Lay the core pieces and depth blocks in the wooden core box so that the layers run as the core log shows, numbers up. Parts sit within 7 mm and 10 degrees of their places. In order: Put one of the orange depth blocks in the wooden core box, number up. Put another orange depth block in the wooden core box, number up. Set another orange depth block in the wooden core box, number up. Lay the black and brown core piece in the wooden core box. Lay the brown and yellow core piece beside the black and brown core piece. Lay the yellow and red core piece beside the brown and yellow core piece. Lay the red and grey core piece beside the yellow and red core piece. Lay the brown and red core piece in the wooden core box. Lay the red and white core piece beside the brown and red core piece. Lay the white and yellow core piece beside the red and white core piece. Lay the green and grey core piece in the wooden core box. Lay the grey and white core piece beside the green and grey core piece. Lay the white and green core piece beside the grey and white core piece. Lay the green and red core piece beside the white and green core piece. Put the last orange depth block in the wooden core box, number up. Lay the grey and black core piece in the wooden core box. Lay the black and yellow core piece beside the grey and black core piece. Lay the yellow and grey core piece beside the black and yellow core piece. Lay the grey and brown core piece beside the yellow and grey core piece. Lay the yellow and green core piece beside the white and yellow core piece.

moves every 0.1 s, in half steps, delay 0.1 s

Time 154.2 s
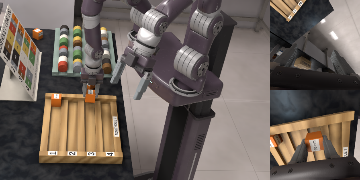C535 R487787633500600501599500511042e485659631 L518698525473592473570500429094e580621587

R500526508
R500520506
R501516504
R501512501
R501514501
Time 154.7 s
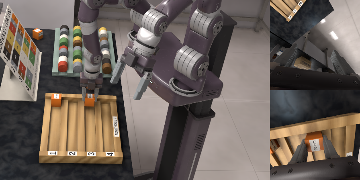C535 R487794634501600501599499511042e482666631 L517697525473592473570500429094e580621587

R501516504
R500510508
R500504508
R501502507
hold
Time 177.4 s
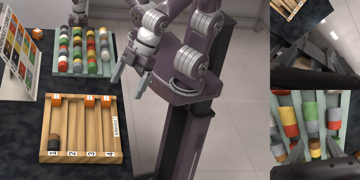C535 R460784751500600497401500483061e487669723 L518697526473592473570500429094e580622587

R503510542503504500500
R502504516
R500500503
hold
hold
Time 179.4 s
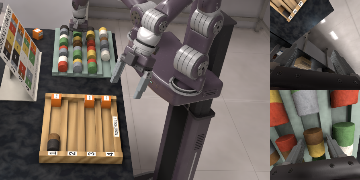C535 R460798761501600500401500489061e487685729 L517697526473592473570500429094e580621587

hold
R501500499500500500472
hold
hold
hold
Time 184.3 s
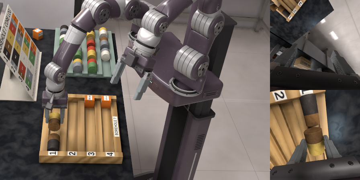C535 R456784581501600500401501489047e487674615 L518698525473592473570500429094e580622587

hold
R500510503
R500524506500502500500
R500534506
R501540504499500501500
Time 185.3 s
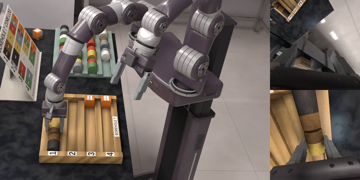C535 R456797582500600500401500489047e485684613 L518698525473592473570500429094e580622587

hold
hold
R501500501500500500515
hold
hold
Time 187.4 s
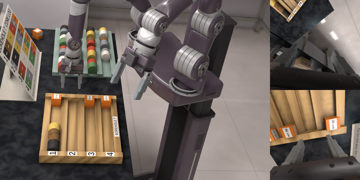C535 R466783644500600499401500489062e479657649 L518697525473592473570500429094e580622587

R524500633e480498612
R520500631
R524500630
R527498630
R525498631
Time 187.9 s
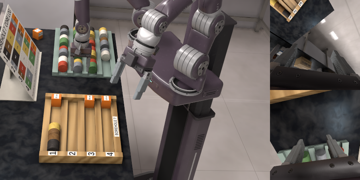C535 R472783680500600499401500489062e475656680 L517697525473592473570500429094e580622587

R524498630
R522498628
R520498631e559508583 Le500502500
R518498633 Le500496500
R518500624
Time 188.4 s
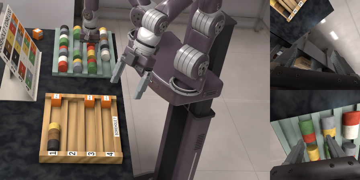C535 R478784715501600499401501489062e486657709 L517697526473592473570500429094e580622587

R521510593
R515516559
R507510527
R501502507
hold
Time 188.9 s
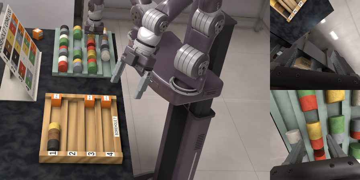C535 R481786737500600499401500489062e494661722 L518697526473592473570500429094e580621587

hold
hold
hold
R501500499500498500500
R501498496
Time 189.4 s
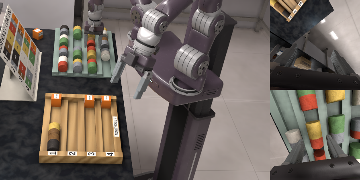C535 R481786737500600499401500489062e494661722 L518697526473592473570500429094e580621587

R501498496
hold
hold
hold
R500516500
R500536500501502499500
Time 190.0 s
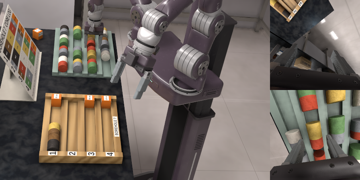C535 R481786737500600499401500488062e494662722 L518697526473592473570500429094e580621587

R500548500
R500550500
R500534500
R501514499
hold
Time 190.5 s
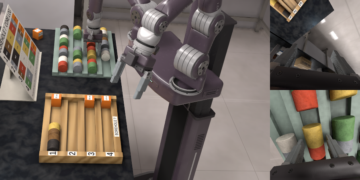C535 R481798737501600499401501489062e491672725 L517697526473592473570500429094e580621587

hold
R501498499
R501500499500500500472
hold
hold
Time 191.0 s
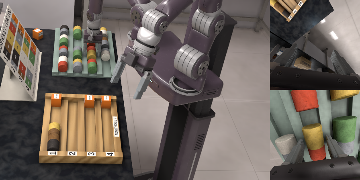C535 R481799737501600500401501489060e490673725 L518697526473592473570500429094e580621587

hold
hold
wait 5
R503478497
R503454497
R500428492
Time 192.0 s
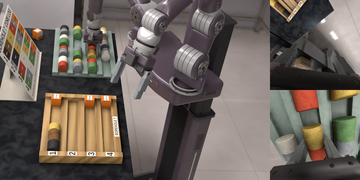C535 R481797737501600500401501489047e491671725 L517697526473592473570500429094e580622587

R498412479
R491424444
R482448407499500501500
R476472387
R475490380
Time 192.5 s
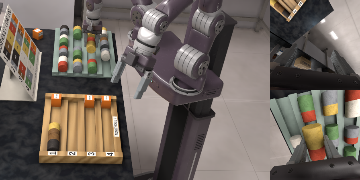C535 R479779725500600500401500489047e492654712 L518697526473592473570500429094e580621587

R475496377
R476498376
R476496376e471498401
R475494377e486500394 Le500500500
R473492379e496500393
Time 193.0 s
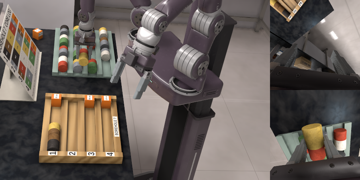C535 R473779692500600500401500489047e481651689 L517697526473592473570499429094e580622587

R473492379e499502395
R472494377e505504398
R472494377e510506401 Le500496500
R475494377
R478496377
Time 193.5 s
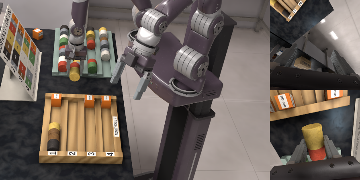C535 R466778659501600501401501489047e480652661 L517697525473592473570499429094e580622587

R478498377
R476498376
R476498376
R478498377
R478504380
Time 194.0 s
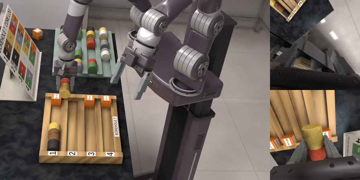C535 R459778626500600502401501489047e483656639 L517697525473592473570500429094e580621587

R479510390
R485518421
R491522455
R497514483
R500502497
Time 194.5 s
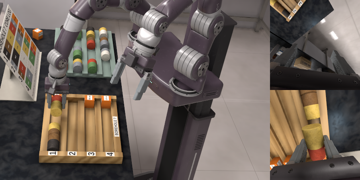C535 R455783601500600501401500489047e484666626 L517698525473592473570500429094e580621587

R501498501
hold
hold
hold
hold
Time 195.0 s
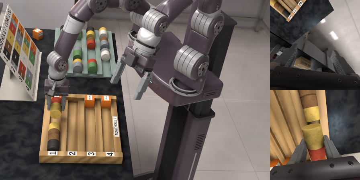C535 R455784601500600501401500489047e484667625 L518697525473592473570500429094e580621587

R500496503
hold
hold
hold
R500510503
R499524504503500500500
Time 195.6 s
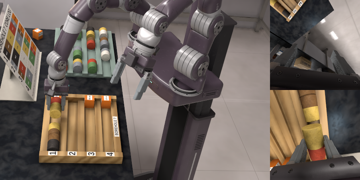C535 R454784601500600501401500489047e483667625 L518697525473592473570500429094e580621587

R499538504
R500548503
R501548501
R503538500
R503522497
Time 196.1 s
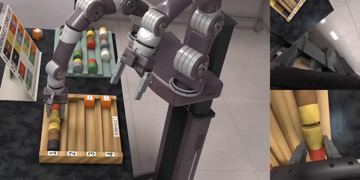C535 R454795601500600502401501489047e481677623 L517698525473592473570500429094e580621587

R503510494
R503502497
hold
hold
R501500501501500499514
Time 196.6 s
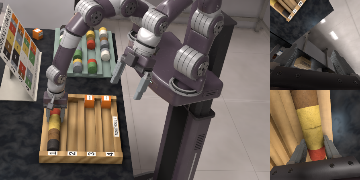C535 R454799600500600502401500489047e480680622 L518697525473592473570500429094e580621587

hold
hold
R501498501
R501488501
R501468501
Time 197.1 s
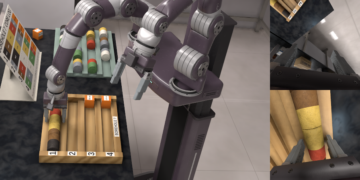C535 R454799600501600502401501489061e480681622 L518698525473592473570500429094e580621587

R502448516
R500434537
R498438568
R494458600500500500500
R493480622
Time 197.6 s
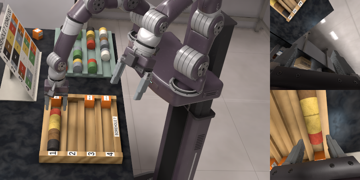C535 R454786608500600502401500489061e481668628 L518698525473592473570500429094e580621587

R491494629
R493498630
R494498629500500500500
R496498627
R494500629
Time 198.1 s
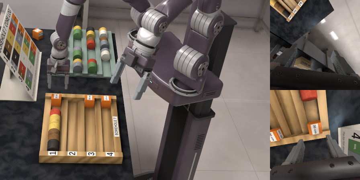C535 R451783641500600500401500489061e476661650 L517698525473592473570500429094e580621587

R496500630
R494498629
R494498629
R494498629
R494498629
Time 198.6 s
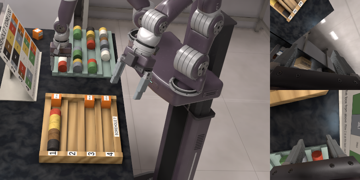C535 R449783676500600499401500489061e473660675 L517697525473592473570500429094e580621587

R494498629
R497498629
R496498627501498499500
R494500626
R495504624503500500500
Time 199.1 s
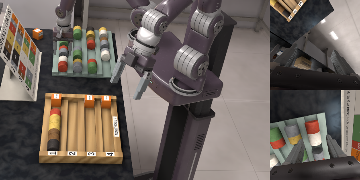C535 R446783710501600499401501488061e476664698 L517697525473592473570500429094e580621587

R498508605
R499512572
R499512538
R500506514
hold
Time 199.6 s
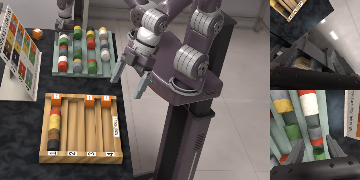C535 R445786733501600499401501488061e478671711 L517697526473592473570500429094e580621587

hold
hold
hold
R501516499
R500536497
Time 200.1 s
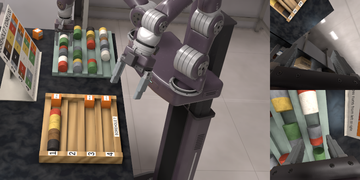C535 R445786734501600500401501488061e478672711 L517697526473592473570500429094e580621587

R500548497
R501550499
R503536500501500501500
R503516500
hold
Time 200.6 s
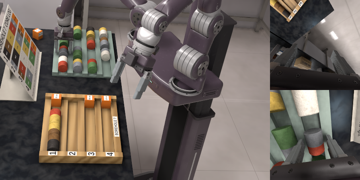C535 R444798734501600500401501488061e475681713 L517697526473592473570500429094e580621587

R503498497
hold
R501498499500500500472
hold
hold
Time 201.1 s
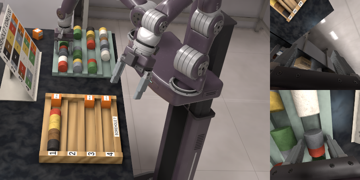C535 R445798734501600500401501488052e475682713 L517697526473592473570500429094e580621587

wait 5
R503498497
hold
hold
R503478497
R504454496
R503426491500498500500
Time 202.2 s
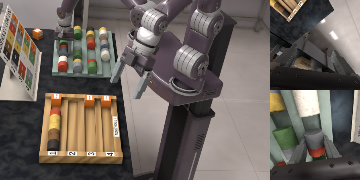C535 R445796733501600500401501488047e475680712 L517697526473592473570500429094e580621587

R504412479500494500500
R505424443500476500500
R506448408499454499500
R508472392499434499500
R508488392499420499500
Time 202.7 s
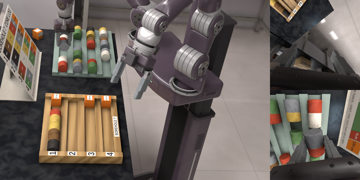C535 R446778719500600501407501464047e479663703 L518697526473592473570500429094e580621587

R506496397499414499500
R506498400499414499500
R508498401497414500500
R508496401497414500500
R508496401499414499500
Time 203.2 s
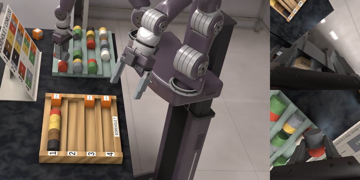C535 R447778691501600501461501408047e477657686 L517697526473592473570500429094e580621587

R508498404500414500500
R506498405499414501500
R506498405497414500500
R509498405499416499500
R508496407499416499500
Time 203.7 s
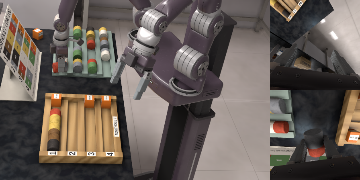C535 R449778665500600501541501409047e476656668 L517697525473592473570500429094e580621587

R506496405497414500500
R508498404497414500500e501502436 Le500502500
R508498404499414501500
R506500402499414501500
R506504397499420499500
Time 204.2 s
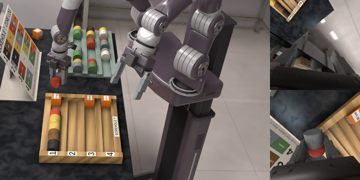C535 R451778640500600501594500467047e478656651 L517698525473592473570500429094e580622587

R508510395499430499500
R506518419499454501500
R504520450499478501500
R501512479497492500500
hold
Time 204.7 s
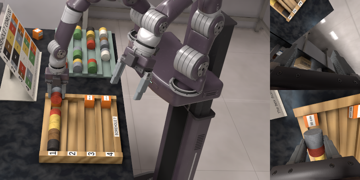C535 R452783619501600501599499511047e480662636 L518698525473592473570500429094e580622587

hold
R501498501
hold
hold
hold
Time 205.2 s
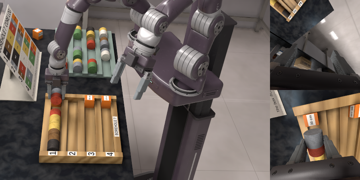C535 R452783619501600500599499511047e479663636 L518697525473592473570500429094e580622587

R500498503
hold
hold
hold
R501510501
R501524504
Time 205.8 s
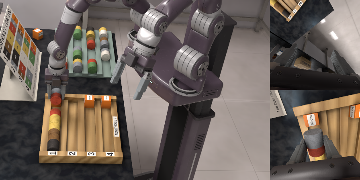C535 R452783619501600500599499511047e479663636 L518697525473592473570500429094e580622587

R501540504499500501500
R501548501
R501546501
R503538503
R501524501
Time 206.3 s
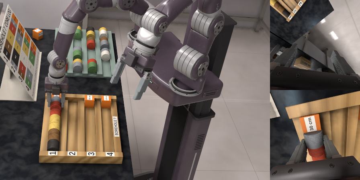C535 R452795620500600500599500511047e476672634 L517697525473592473570500429094e580622587

R501512501
hold
hold
hold
R503498500500500500515
hold
